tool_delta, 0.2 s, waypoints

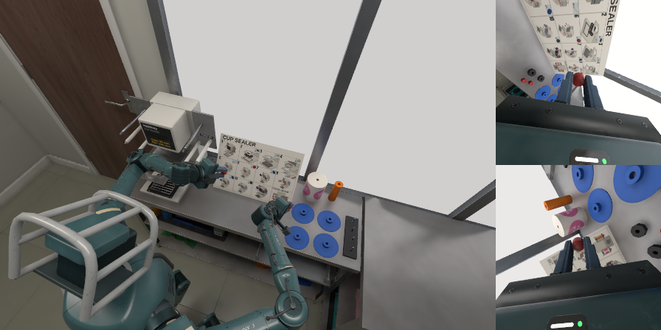R 195 898 532, 60 59 54, -44 81 -40, 20. L -83 778 616, 60 59 54, 44 -81 39, 20. Base. Camera 1077, 2 76 64, 100 -3 0

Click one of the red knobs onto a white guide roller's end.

R500500500500500500480 L500500500500500500480 B490507514
